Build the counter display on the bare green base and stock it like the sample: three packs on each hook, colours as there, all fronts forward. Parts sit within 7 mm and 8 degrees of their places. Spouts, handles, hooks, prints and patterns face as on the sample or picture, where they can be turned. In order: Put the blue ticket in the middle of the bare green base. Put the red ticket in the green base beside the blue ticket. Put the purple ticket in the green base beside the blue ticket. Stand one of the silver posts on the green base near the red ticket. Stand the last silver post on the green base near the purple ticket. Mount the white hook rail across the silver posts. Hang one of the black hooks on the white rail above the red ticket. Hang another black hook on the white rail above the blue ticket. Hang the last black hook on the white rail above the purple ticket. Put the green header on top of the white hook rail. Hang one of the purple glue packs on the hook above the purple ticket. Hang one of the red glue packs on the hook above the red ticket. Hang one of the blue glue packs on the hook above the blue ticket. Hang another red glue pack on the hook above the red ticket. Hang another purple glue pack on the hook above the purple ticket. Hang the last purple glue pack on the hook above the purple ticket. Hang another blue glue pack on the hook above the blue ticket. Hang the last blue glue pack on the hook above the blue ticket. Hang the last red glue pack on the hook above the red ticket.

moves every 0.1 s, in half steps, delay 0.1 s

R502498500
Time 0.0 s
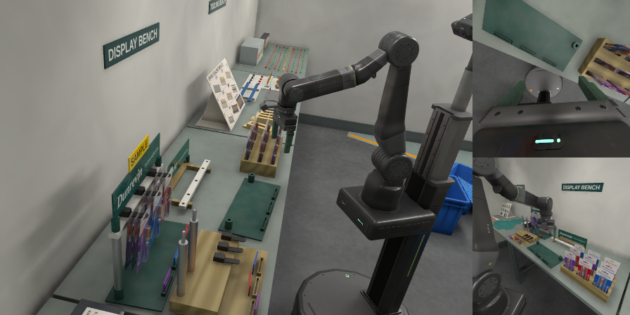C528 R557662590500600500468500595110e639562583

R502494500
R502480500e500482500
R502464500e500464500
R500456500e500456500
R502460500e498458500
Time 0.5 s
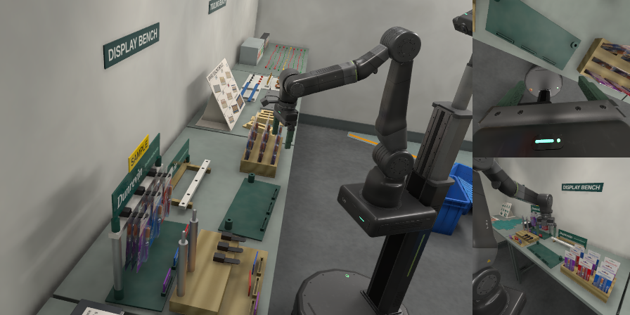C528 R557657590500600500468500595110e639558583

R502470500e498466500
Re498482500
hold
hold
hold
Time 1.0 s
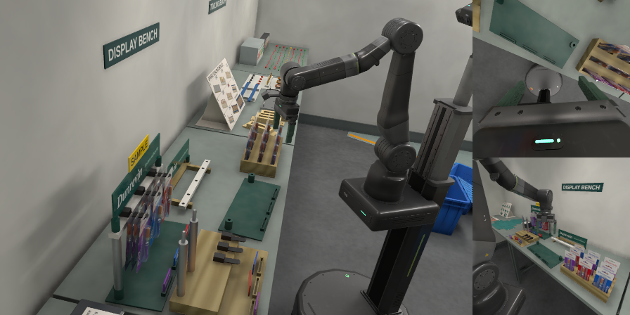C528 R557652590500600500468500595110e639551583

hold
B501501499
B504506491
B510515478
R500498496 B517524464
B524533451
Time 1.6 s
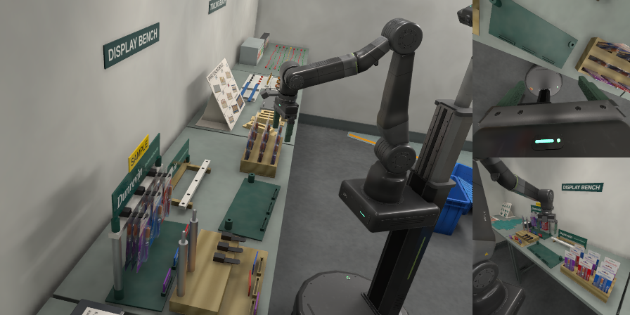C528 R556652591500600500473500596110e638551581

B529540441
B533545433
B536547428
B537547427
B536546429
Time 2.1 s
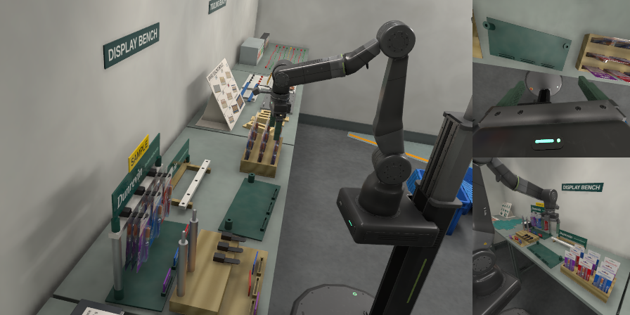C528 R549652593500600500496500600110e627551565

B533543434
B528538441
B523531452
B517523464
B510514479
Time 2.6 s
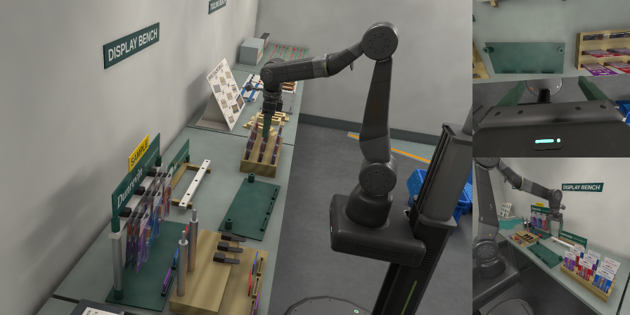C528 R542652597500600500518500598110e612551553

hold
hold
hold
hold
hold
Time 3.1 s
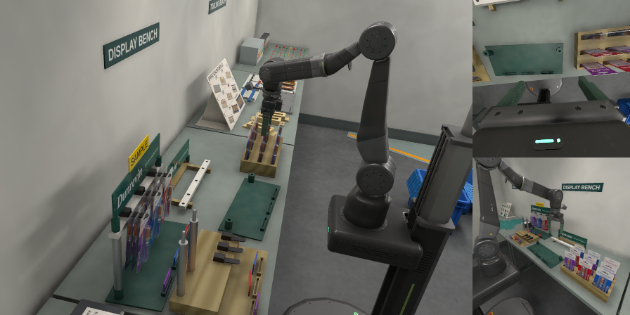C528 R542652599500600500520500598110e609551551

hold
hold
hold
E511507
E534521
E558535
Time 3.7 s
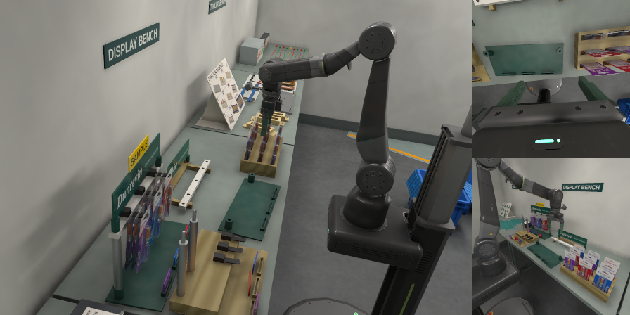C528 R542652598500600500520500598110e609551551

E566540
E552532
hold
hold
hold
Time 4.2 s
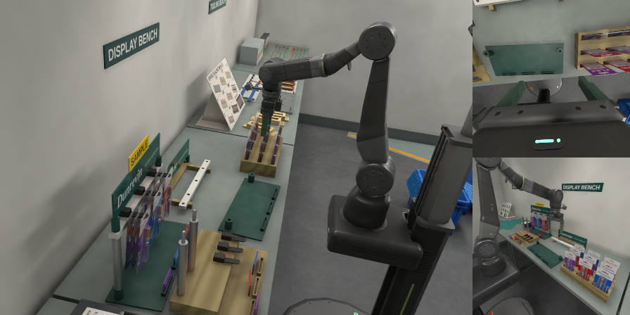C528 R542652598500600500520500598110e609551551

hold
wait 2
R500504480500492500460
R499512457500484500460
R498518431500476500460
R498524413500468500500
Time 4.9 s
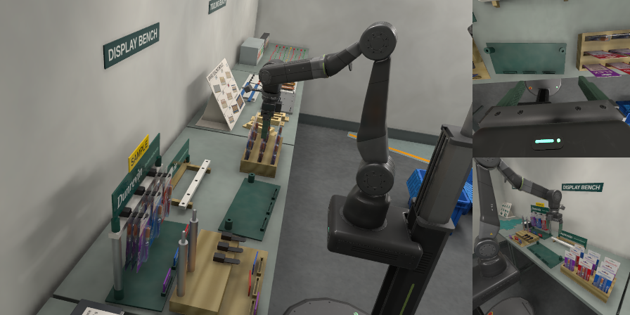C528 R542653594500600500515500599110e610551550

R498528402500464500500
R496530401500462500460
R496530401498462500460
R497530400498462500460
R496530401498462500460
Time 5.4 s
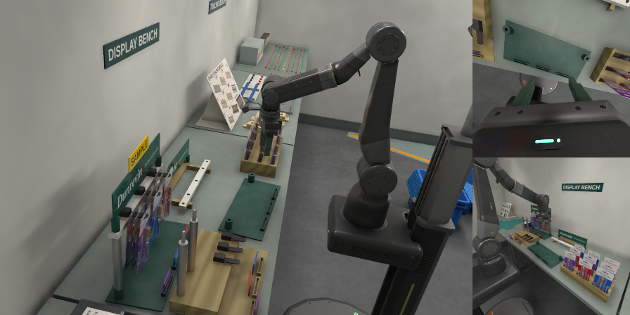C528 R540661569501600501482500598070e612550543

R496530401498462500460
R496532401498462500474
R496532401498462502500
R496532401498462500500
R496532401500462500500
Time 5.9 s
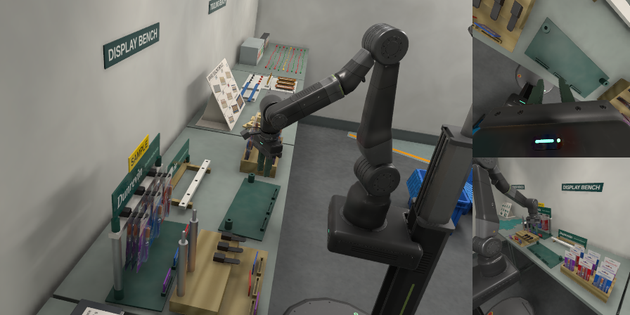C528 R539670542500600500448500586030e609551537

R496534403500462500500
R496536403498462500500
R494536403498462500500
R494536403498462500500
R494538405498462500500
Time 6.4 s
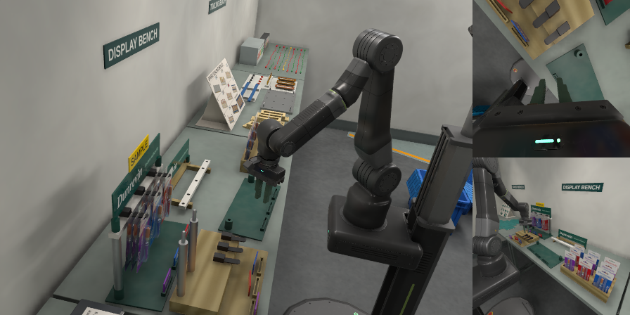C528 R538679516500600501421500562022e601554526

R495542407498464500500
R495546409498464500500
R496548415498464500500
R497546435498470500500
R500540459500478500500
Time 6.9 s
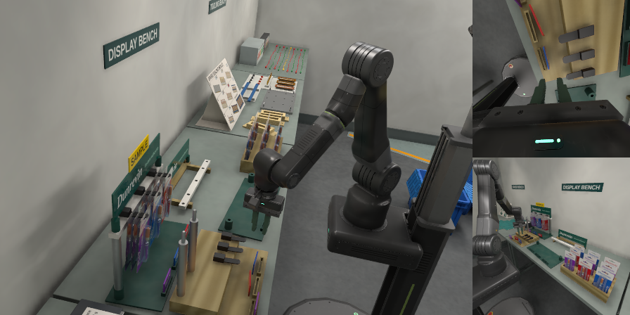C528 R536691490500600500405500531022e592561510

R500524480498488500500
R501508496498494500500
hold
hold
hold
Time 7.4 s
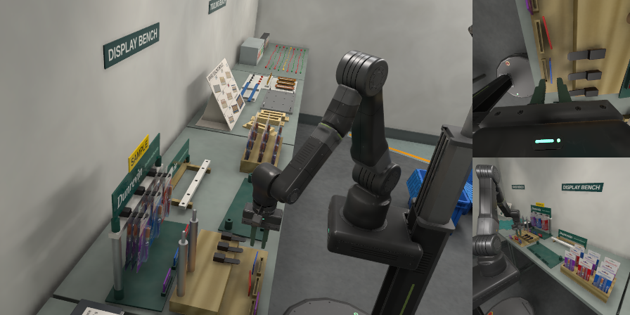C528 R536697485500600500402500520022e588564505

hold
hold
hold
R503498504
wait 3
R502512500500502500500
R502526500
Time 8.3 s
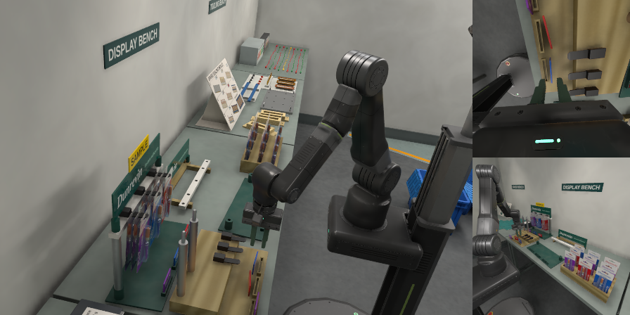C528 R536697485500600500402500520022e588564505

R502544500500502500500
R500554498500504500500
R500554500
R502542502
R503524504
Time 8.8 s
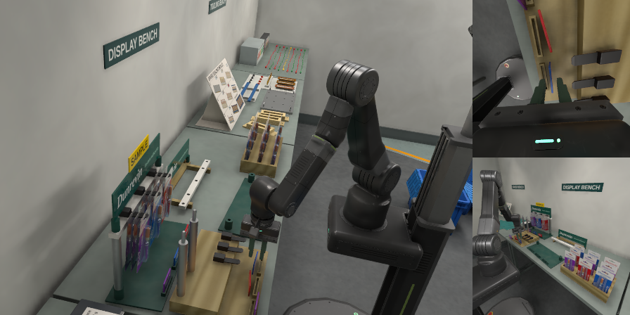C528 R536709484500600500403500523022e581571499

R502510502
hold
hold
R500498502500500500478
hold
hold
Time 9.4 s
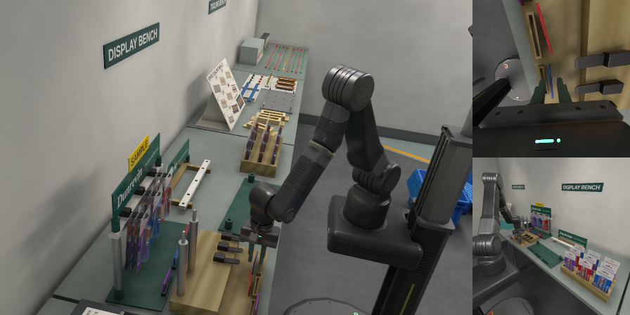C528 R536712484500600500403500523022e579573498

hold
hold
hold
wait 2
R502480500
R502460502
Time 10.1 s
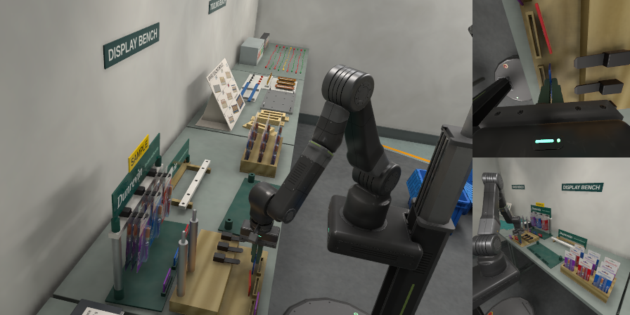C528 R536712484500600500403500523003e579573498

R505446513
R509440531
R514446556
R519458582
R520470594500502500500
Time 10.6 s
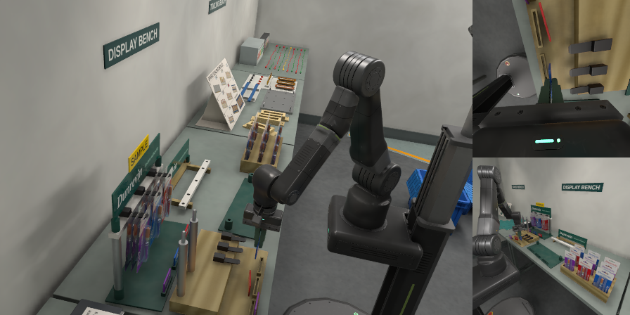C528 R538699490500600500403500523003e587564507

R521480598
R523488599
R523490599
R523492599
R523496599502502500500
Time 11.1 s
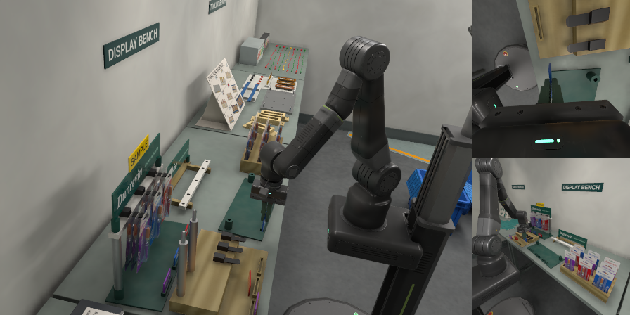C528 R543694516500600499403500524003e593557522

R523500599
R523502599
R523506599
R521510600
R520520596502502502500
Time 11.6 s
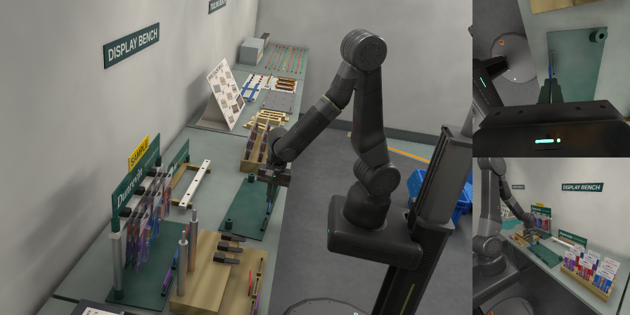C528 R549694543500600500403500525003e594555534

R518530588
R513538563
R508540537
R503526516
R501510504500500500500
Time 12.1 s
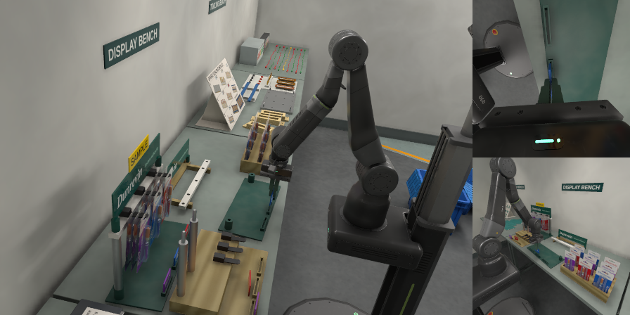C528 R553702563500600500403500525003e585559544

R502502500
hold
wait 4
R500500498
hold
R502498498
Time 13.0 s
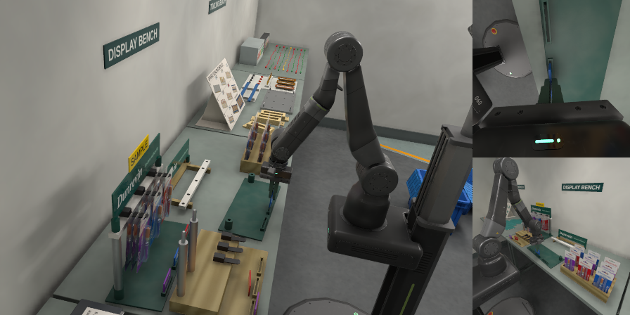C528 R553704563500600500403500525003e583560544

hold
hold
hold
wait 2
R500506502
R500512502502500500500
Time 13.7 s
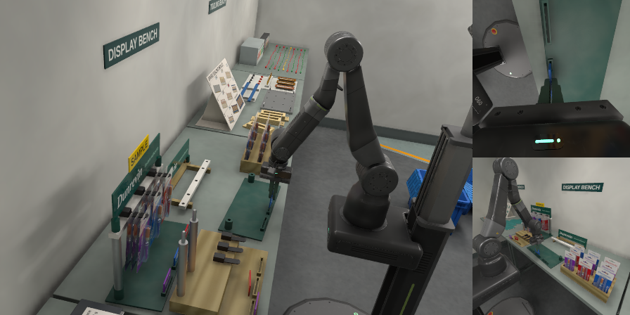C528 R553704563500600500403500525003e584560544

R500516500
R500516500
R502516500
R502516500
R502510500
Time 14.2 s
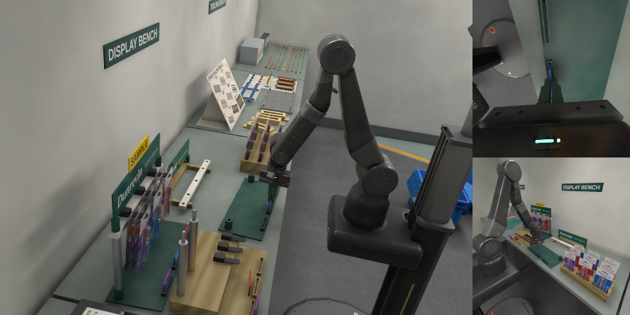C528 R553708563500600501403500525003e579563544

hold
hold
hold
R502508500
R502514500
R502512500
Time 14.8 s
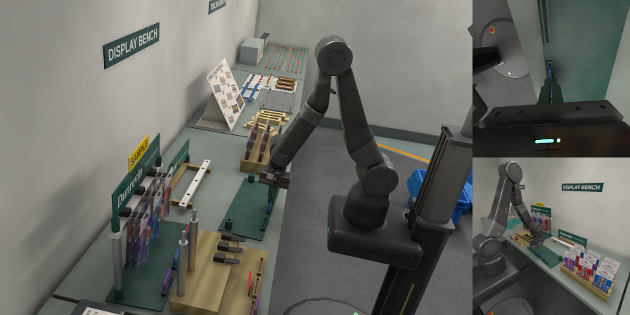C528 R553710563500600501403500525003e577564544

hold
hold
R502502502500500500519
hold
hold
hold
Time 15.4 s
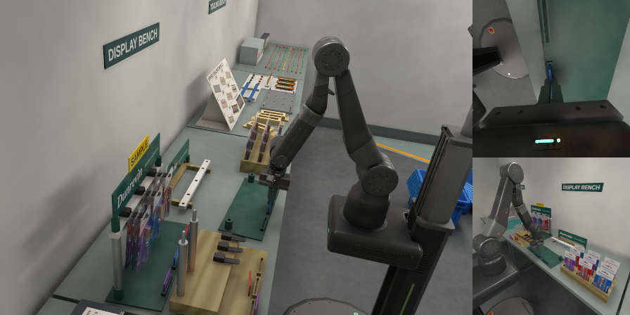C528 R553711563500600501403500526003e575565545

R500502500
hold
hold
R502498500
hold
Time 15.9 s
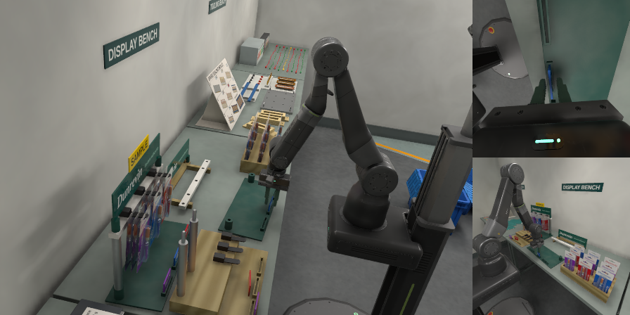C528 R553712563500600501403500525022e575565545

hold
hold
R502478500
R502456498
R499440486
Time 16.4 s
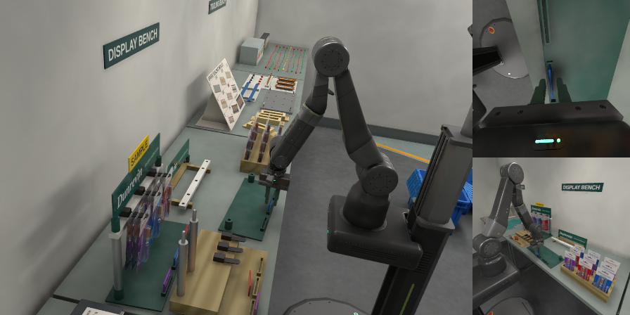C528 R553710563500600501403500525022e577564545

R495438468500496500500
R487446437500494500500
R481458412500494500500
R480470396500494498500
R479478392500492498500
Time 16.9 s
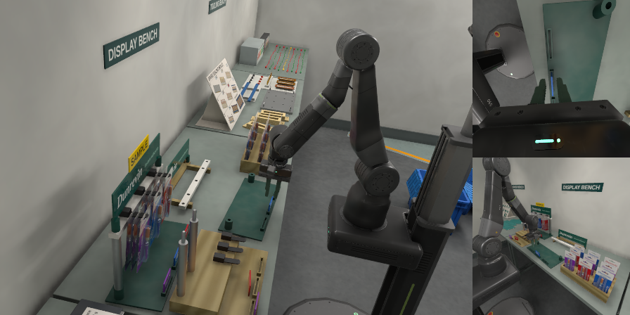C528 R550696551500600501403499522022e593556537

R477486392498492500500
R477490392498494500500
R477494390498494500500
R479496390498492500500
R479496390498492500500
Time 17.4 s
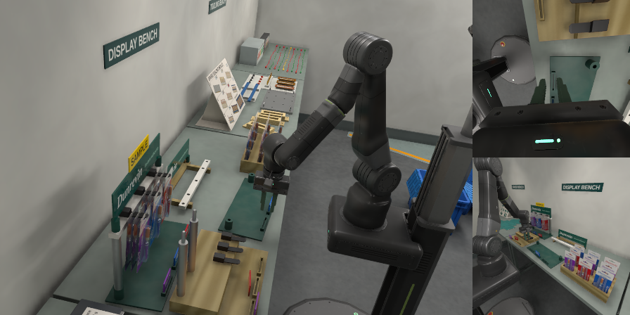C528 R544692521500600501401500516022e595556525

R477498390498494500500
R477500390498494500500
R477502392498492498500
R477506392498492498500
R478510394498494500500
